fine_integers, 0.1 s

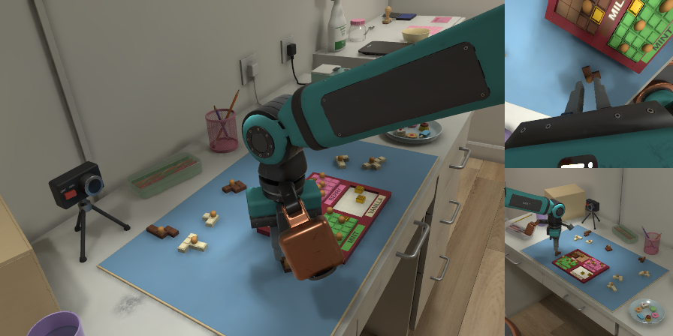R 594 4 51, 0 0 -100, -69 -73 0, 20. Camera 261 430 527, 59 -64 -50, -77 -64 -9
59437,396,5061,29167,-11632,6,1957

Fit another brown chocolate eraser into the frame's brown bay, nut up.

59383,342,3541,29162,-11642,-5,1957
